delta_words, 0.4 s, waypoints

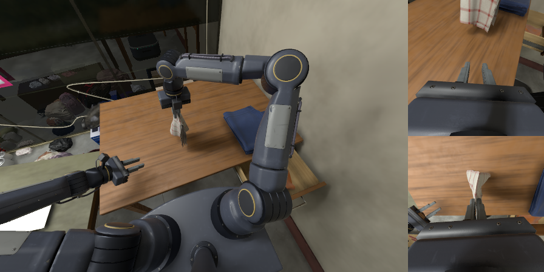R -116 489 419, -7 100 -2, 93 7 36, 3. L -291 632 260, 61 56 56, 68 0 -74, 28. Base. Head -17 57. Camera 1504, 0 84 54, 100 0 0

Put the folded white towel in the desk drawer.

R right 149 up 11 near 70 tipnear 4 ccw 2 tipleft 8 close 3 L right 0 B500500500
